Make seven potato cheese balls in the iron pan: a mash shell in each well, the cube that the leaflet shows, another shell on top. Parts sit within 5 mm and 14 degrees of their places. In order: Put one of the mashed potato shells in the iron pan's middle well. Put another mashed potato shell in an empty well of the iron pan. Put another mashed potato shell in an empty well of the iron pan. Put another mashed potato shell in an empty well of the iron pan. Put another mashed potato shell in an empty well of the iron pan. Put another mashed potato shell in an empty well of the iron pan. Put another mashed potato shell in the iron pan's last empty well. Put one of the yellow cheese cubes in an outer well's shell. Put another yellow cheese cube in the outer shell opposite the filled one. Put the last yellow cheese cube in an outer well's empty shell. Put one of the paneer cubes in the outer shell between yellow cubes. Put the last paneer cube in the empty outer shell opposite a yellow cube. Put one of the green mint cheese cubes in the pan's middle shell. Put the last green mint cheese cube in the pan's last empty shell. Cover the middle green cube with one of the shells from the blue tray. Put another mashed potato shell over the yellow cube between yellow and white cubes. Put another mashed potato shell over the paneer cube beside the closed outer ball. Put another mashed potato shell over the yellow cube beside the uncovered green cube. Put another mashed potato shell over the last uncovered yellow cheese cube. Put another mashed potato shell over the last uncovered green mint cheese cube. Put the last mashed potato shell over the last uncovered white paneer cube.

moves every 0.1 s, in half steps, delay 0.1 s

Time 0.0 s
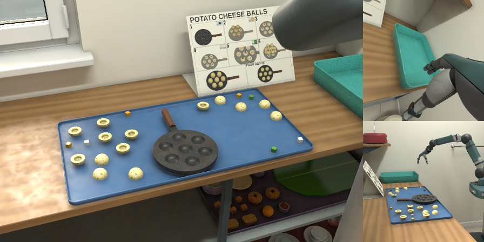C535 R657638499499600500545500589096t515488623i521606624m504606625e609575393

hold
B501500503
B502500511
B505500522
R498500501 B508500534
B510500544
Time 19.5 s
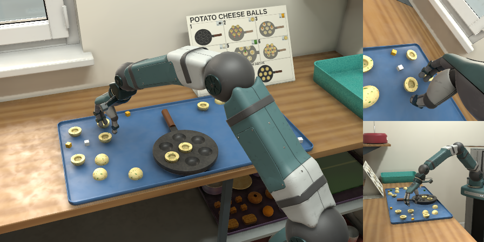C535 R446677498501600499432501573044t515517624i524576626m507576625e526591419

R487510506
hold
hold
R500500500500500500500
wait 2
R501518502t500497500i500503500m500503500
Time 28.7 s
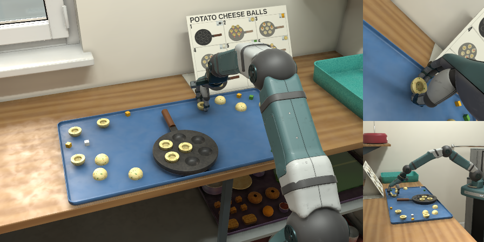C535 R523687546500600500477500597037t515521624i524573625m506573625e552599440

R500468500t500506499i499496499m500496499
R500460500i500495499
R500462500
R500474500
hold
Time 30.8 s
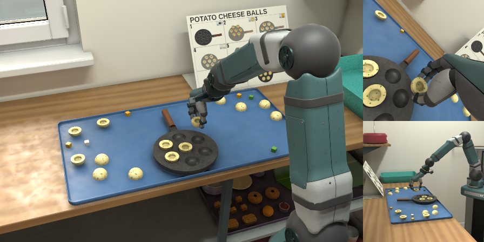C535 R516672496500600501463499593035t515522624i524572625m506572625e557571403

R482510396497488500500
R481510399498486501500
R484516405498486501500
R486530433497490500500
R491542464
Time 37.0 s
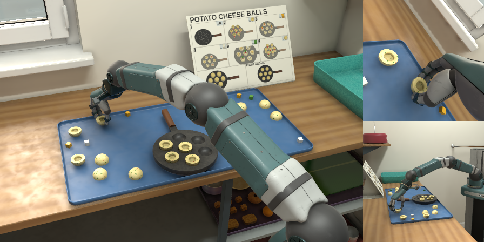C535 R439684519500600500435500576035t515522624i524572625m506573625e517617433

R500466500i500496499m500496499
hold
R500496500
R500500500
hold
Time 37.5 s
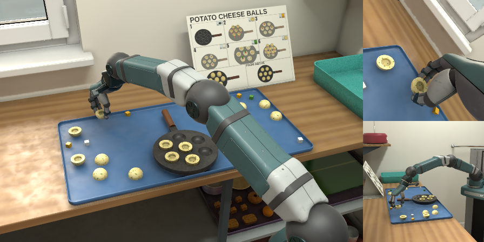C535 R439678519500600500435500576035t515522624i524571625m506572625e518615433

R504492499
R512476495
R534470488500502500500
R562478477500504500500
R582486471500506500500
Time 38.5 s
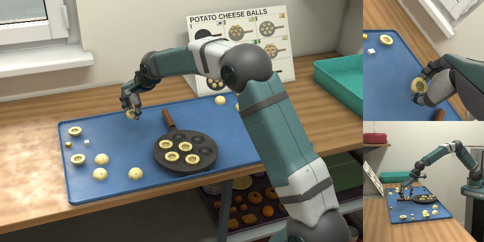C535 R468671508499600500442499582035t515522624i524572625m506572625e534588421

R597506467499510498500
R598508465499512498500
R598510468499512498500
R595512468499512498500
R578522475499510498500
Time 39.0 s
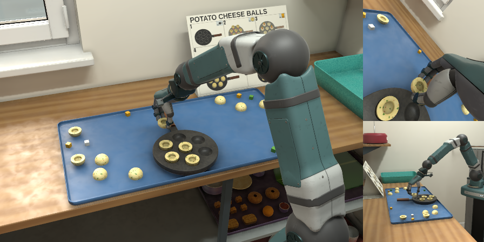C535 R493673499500600500451499587035t515522624i524572625m506572625e547577410

R550538485499508498500
R523544497
R508534501
R503520500
R500512500
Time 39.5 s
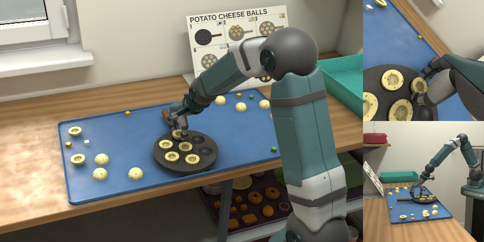C535 R502682495500600500455500589035t515522624i524572625m506572625e550575409

R500508500
R500504500
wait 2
R500504500500500500500t500503500i500499500m500499500
Rt500501500i500501500m500500501
Rt500498500i500502500m500502500
Rt500496500i500503500m500504500
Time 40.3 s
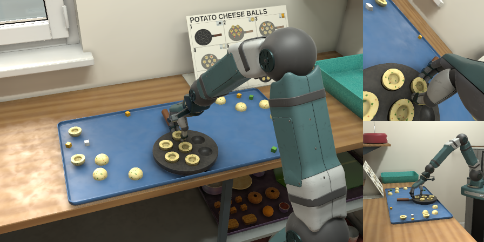C535 R502683496500600500455500589036t515522624i524572625m506572625e550576410

Rt500497500
Ri500502500m500502500
Rt500497500i500502500
Rt500496500m500501500
R499492498i500502500
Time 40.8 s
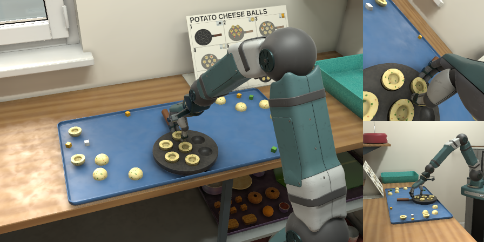C535 R502683496500600500455500589039t516521624i524575625m506575625e550576410

R497472500
R478460495500496500500
R446464482500488500500
R422478474500482500500
R408484470500480500500
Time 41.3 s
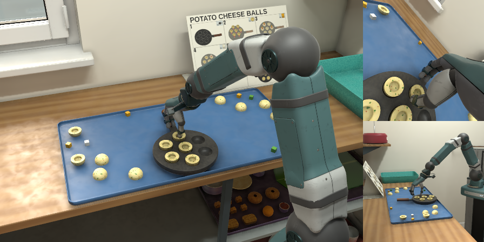C535 R497676494500600500452500587044t515517624i524576625m506576625e550574407

R401488468500480500500
R397490466500480500500
R397492466498482501500
R398494465498482501500
R398500465501482502500
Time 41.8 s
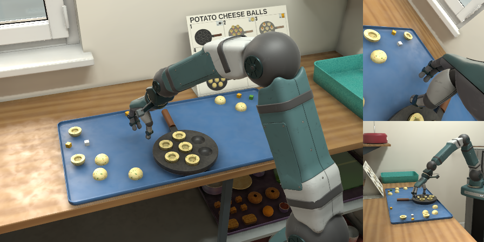C535 R472673486501600500437501577044t515517624i524576625m506576625e541577407

R397506463501482502500
R398508465501484502500
R398510465500484500500
R400510466500484500500
R405510467501486502500
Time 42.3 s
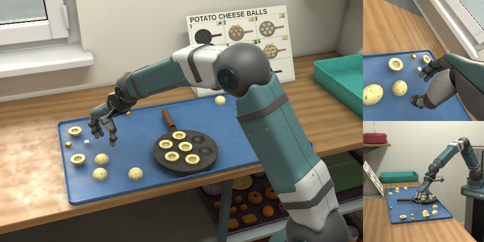C535 R446674478501600500425501566044t515517624i524576625m506576625e529583409

R420512472500490503500
R444520479500492503500
R469520487
R488510495
hold
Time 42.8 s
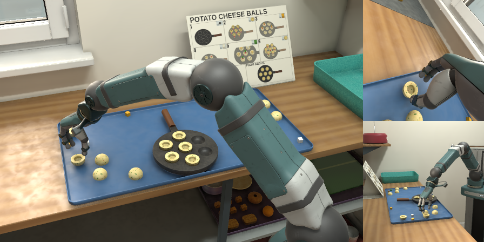C535 R428679472500600500419500559044t515517624i524576625m506576625e519591410

R499500498500500500500
hold
R500500500
R501508502t500497500i500503500m500504500
R501528502
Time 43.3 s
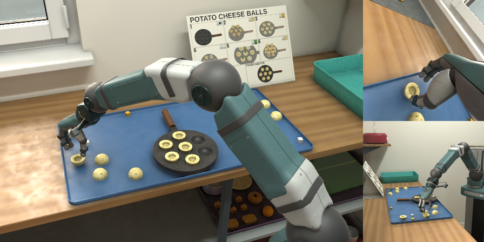C535 R427679472500600500419500559044t515517624i524576625m506576625e518591410

R500540500
R500538500
R502526499
hold
R500502500
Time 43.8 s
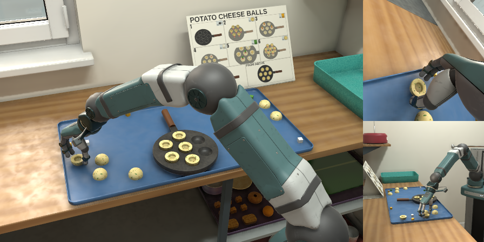C535 R428687472500600500419500559050t515514624i524579625m506580625e517594411

hold
hold
Rt500512500i500489500m500489500
hold
Rt500507500i500493500m500493500
Ri500501500m500501500
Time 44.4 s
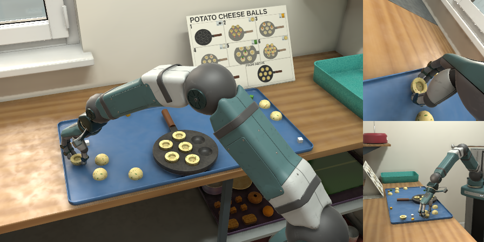C535 R428687472500600500419500559035t515521624i524571625m506572625e516594412

Rt500505499i499500500m500500499
hold
R500490500t500506499i500496499m500496499
R500474500
R500462500
R500458500
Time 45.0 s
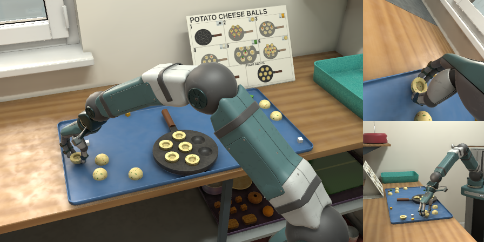C535 R428685472500600500419500559035t515522624i524572625m506573625e517593411

R500468500t501506499
R500484500
R500496500
hold
hold
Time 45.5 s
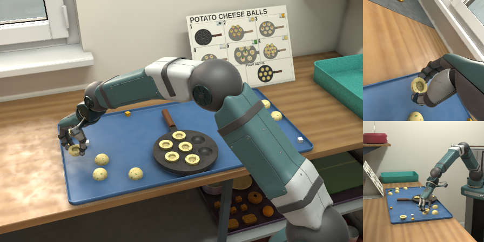C535 R428678472500600500419500559035t515522624i524572625m506572625e519591410

R511484501
R525468502500502500500
R555470504500506500500
R583484507500510500500
R600490508500512500500
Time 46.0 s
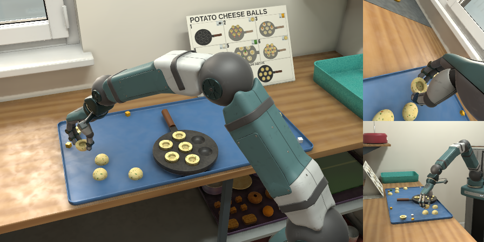C535 R436673472500600500421500562035t515522624i524572625m506572625e523587408

R606488509500514500500
R609488509499514498500
R609490509499514498500
R610492510499516498500
R610494510499518498500
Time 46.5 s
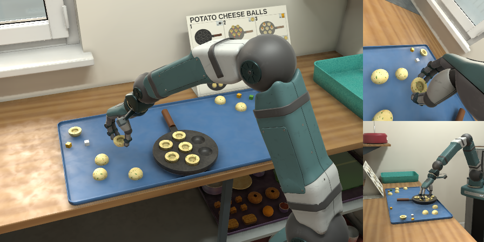C535 R463671474499600500430499571035t515522624i524572625m506572625e539576402

R608498512499518498500
R610502513499518498500
R611508512499518498500
R611510512499520498500
R611510512500522500500
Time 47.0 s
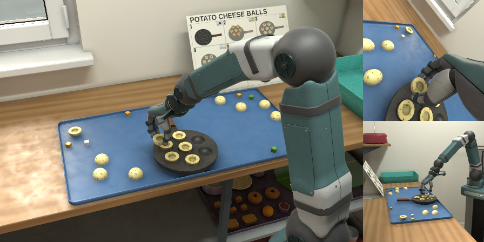C535 R491671476499600500443500582035t515522624i524572625m506572625e552570395

R614510512500522500500
R613512511500522497500
R605516511499522498500
R576530510499516498500
R545544507499508498500
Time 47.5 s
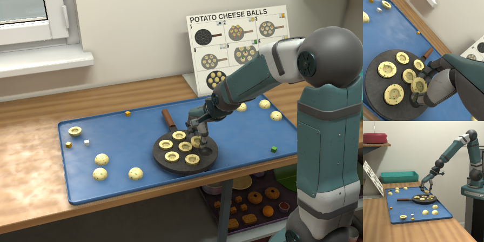C535 R518675478499600500460500592035t515522624i524572625m506572625e560567390

R521542506
R508528504500502500500
R504514502
R503510500
hold
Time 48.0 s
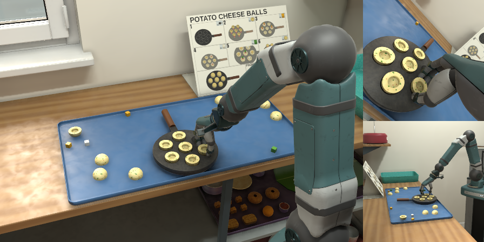C535 R521683478500600500463500593035t515522624i524572625m506572625e559569394

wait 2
Rt500503500i500499500m500499500
Rt499500500i499500500m500500501
R500504500t500498500i500502500m500502500
Rt500497500i500503500m500504500
hold
Rm500502500
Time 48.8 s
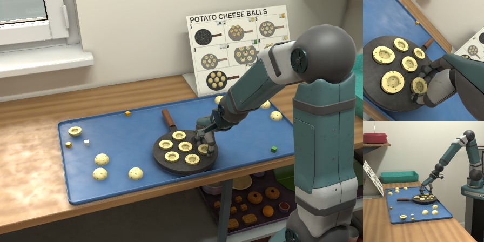C535 R521683478500600500463500593038t516521624i524573625m506574625e559569395

Rt500497500i500502500
Rm500501500
R500492500t500497500
R496470501500498500500t500496500m500502500
R474458506502494499500t500498500m500501500
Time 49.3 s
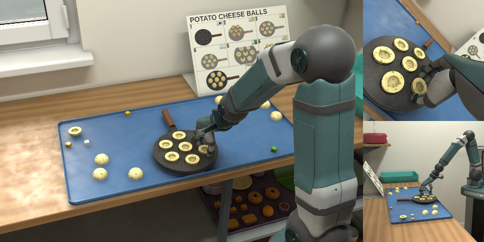C535 R521682478500600500463500593042t516519624i524575625m506576625e560569394

R440466516501488502500
R411478524501484502500
R396486528501482502500
R392486527501482502500
R390488526501482502500
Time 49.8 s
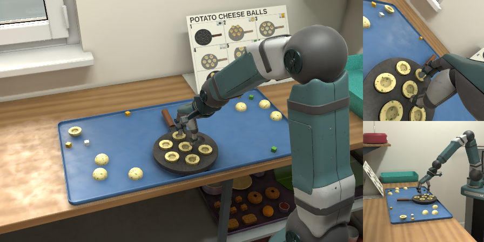C535 R505675483500600501453499588044t516517624i524576625m506577625e556570397

R390490526501484502500
R390492526503486503500
R390492526503486503500
R390496526503486503500
R390500526503488503500
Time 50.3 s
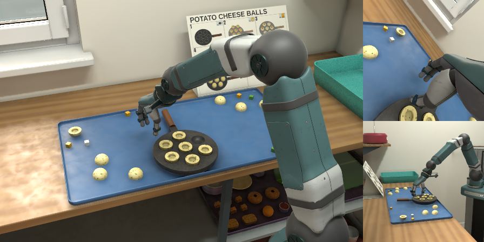C535 R477672491499600502441498581044t516517624i524576625m506577625e543576407

R390504526503488503500
R391506525503488503500
R391510525503490503500
R392512527503490503500
R391514528503490503500
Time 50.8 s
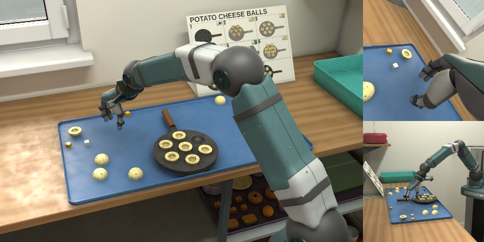C535 R449673498498600503433497574044t516517624i524576625m506577625e528589418

R392512527503492503500
R397510526503492503500
R413514523503494503500
R437522515501496502500
R464520509
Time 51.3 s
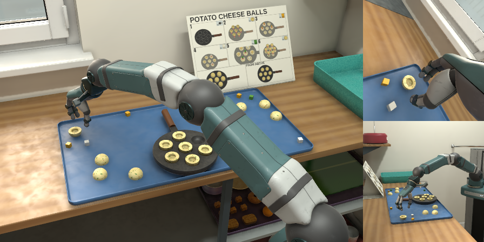C535 R423676505497600503427495568044t516517624i524576625m506577625e512613426

R483510504
R496502501
R500500500501500502500
hold
hold
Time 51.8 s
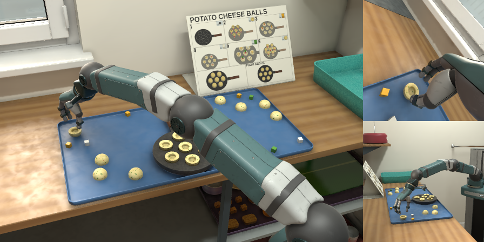C535 R418679507496600504427495568044t516517624i524576625m506577625e509621428

R500518500t500497500i500503500m500503500
R500538500
R500542500
R500532500
R500518500
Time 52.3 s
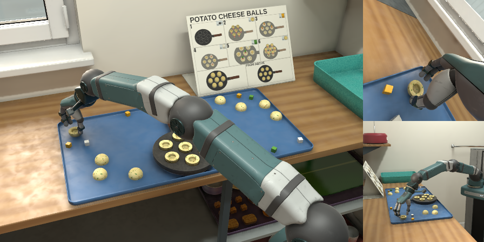C535 R418685507496600504427494568049t515515624i524578625m507579625e509622428

hold
hold
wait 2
Rt500507500i500494500m500495500
Rt500512500i500488500m500489500
Rm500489500
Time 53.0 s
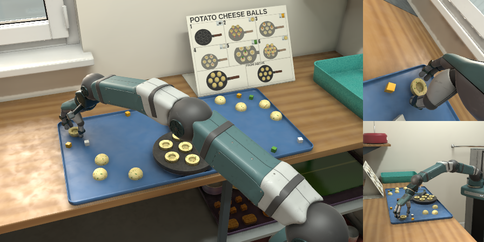C535 R418687507496600504427494568047t515516624i524577625m506578625e508623429

Rt500501500i499500500m500501500
Rt501505499i499500499m500502499
hold
R502498499t500506500i500496500m500497500
R502482499t500505500
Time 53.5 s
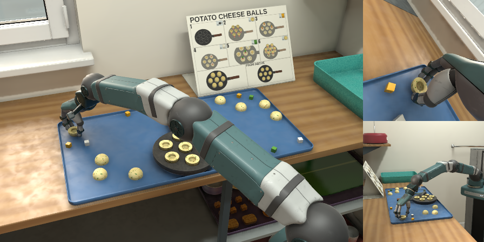C535 R418687507496600504427494568036t515522624i524573625m507574624e508623429

R500466500
R501458502t501507498i499495499m500497499
R500462500i499495499m500497499
R500474500t501507499
hold
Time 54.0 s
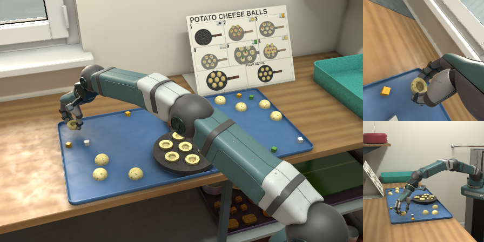C535 R418679507496600504427494568035t515522624i524572625m507572625e509621428

hold
hold
R512484498
R527468496500502500500
R559468493500506500500
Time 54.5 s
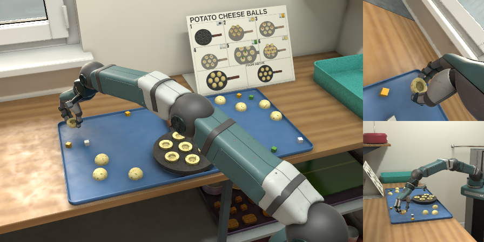C535 R419677506496600504427494568035t515522625i524572625m507572625e510619428

R586482488499508498500
R605488486497510497500
R612486485497510497500
R612488485497510497500
R612490485497512497500
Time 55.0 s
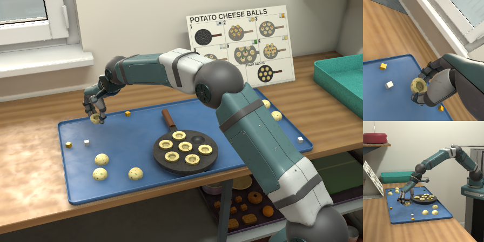C535 R441672503496600504432495573035t515522625i524572625m507572625e523596421

R614492487497514497500
R614494487497514497500
R614498487497514497500
R614502487497514497500
R615506488497516497500
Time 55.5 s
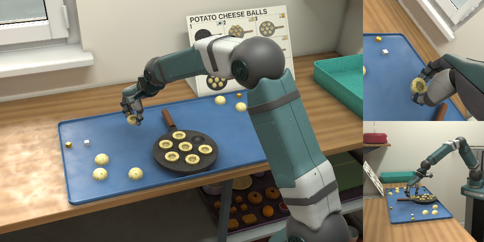C535 R470670499498600503441497580035t515522625i524572625m507572625e539580413

R613510489497516497500
R613512489497518497500
R615512488497518497500
R615512488497520497500
R608516489497518497500
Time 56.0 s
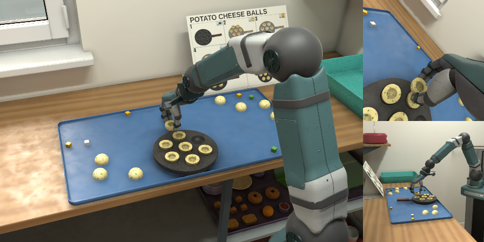C535 R499672495499600501454498589035t515522625i524572625m507572625e552573404

R577530493499514498500
R546544499499508498500
R523542502
R510528502
R504516502
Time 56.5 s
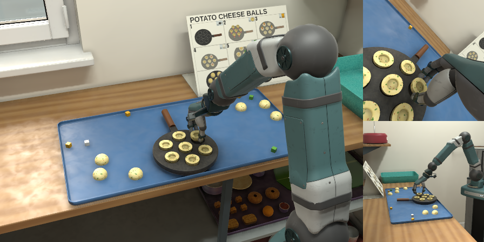C535 R516681492500600500463500593035t515522625i524572625m507572625e556572404

R501510502
hold
hold
R500504500t500504500i500498500m500499500
Rt499500500i500500501m500499500
Rt500498500i500502500m500502500
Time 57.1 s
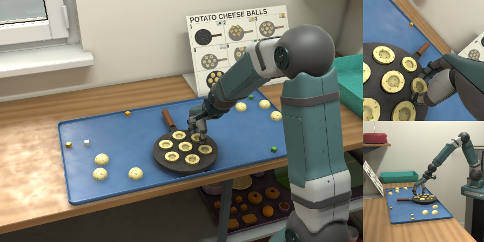C535 R517683493500600500463500593035t515522625i524572626m507572625e555572405

Rt500495500i500504500m500504500
Rm500504500
Ri500503500m500502500
Ri500503500
Rt500497500
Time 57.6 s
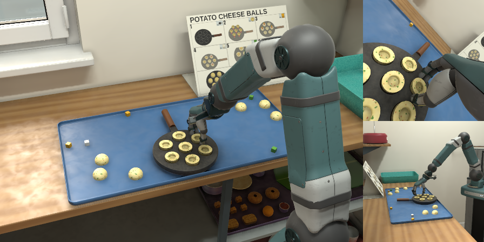C535 R517683493500600500463500593042t515519625i524575626m507576625e555572405

R500494500
R500476500i500502500
R500460500i500501500
R500452500t501500500i500499500
R500464500t500501500
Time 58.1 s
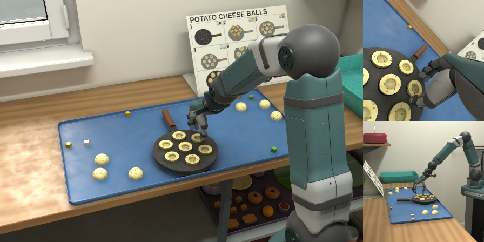C535 R517677492500600500463500593046t515516625i524578626m507576625e556571403

hold
R500496500
hold
hold
Rt500499500i500501500
Rt500493501i499509501m499491497
